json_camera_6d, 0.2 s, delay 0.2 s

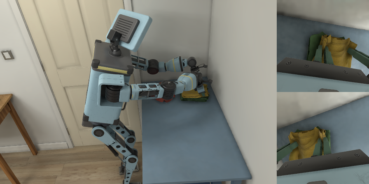R 496 16 1792, 44 60 67, 2 74 -68, 6. L 503 -55 1890, 41 87 28, -19 38 -91, 8. Base. Camera 1157, -11 -81 -57
{"right": {"position": [0.496, 0.016, 1.792], "rotation": [0.897, -0.311, -0.314, 0.019, 0.737, -0.676], "gripper": 0.006}, "left": {"position": [0.503, -0.055, 1.890], "rotation": [0.894, -0.319, -0.316, -0.188, 0.375, -0.908], "gripper": 0.008}, "base": [0.000, 0.000, 0.000]}

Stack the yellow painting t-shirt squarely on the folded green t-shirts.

{"right": {"position": [0.498, 0.014, 1.784], "rotation": [0.897, -0.312, -0.314, 0.019, 0.736, -0.676], "gripper": 0.026}, "left": {"position": [0.505, -0.060, 1.896], "rotation": [0.894, -0.319, -0.316, -0.188, 0.375, -0.908], "gripper": 0.038}, "base": [0.000, 0.000, 0.000]}
